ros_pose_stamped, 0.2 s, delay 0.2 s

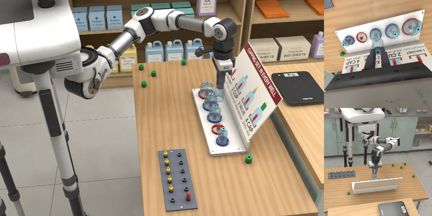R 728 -119 175, 1 0 -100, 19 98 0, 15. Base. Camera 163 -1193 991, 24 76 -61, 95 -31 -2
pose: {position: {x: 0.7283, y: -0.1192, z: 0.1747}, orientation: {x: 0.094, y: 0.996, z: 0.000, w: 0.003}}
gripper: {position: 0.0152}
base: {forward: 0.0000, left: 0.0000, turn_left: 0.000}

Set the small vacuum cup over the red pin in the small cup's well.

pose: {position: {x: 0.7002, y: -0.1919, z: 0.1447}, orientation: {x: 0.111, y: 0.994, z: -0.005, w: -0.002}}
gripper: {position: 0.0104}
